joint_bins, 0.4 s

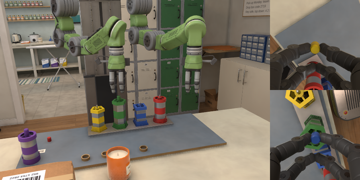R joints -28 -14 80 47 118 150 -17, 455 0 1051, 0 -1 -100, -96 29 0, 9, tips 18 -11 146, 18 14 146, -18 5 145, -18 -6 145. L joints 13 -3 75 38 126 140 -99, 532 305 1042, 0 0 -100, 85 -53 0, 9, tips 19 12 146, 18 -13 146, -18 -4 146, -18 7 146. Torso joints 828. Base. Camera 1380 -140 1335, -93 21 -30, 23 97 -3

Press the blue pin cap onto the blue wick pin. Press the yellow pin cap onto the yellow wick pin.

97 182 72 118 149 102 180 0 128 128 128 128 128 128 128 128 128 128 128 128 128 125 134 120 134 119 134 0 128 128 128 128 128 128 128 128 128 128 128 128 131 128 128 128
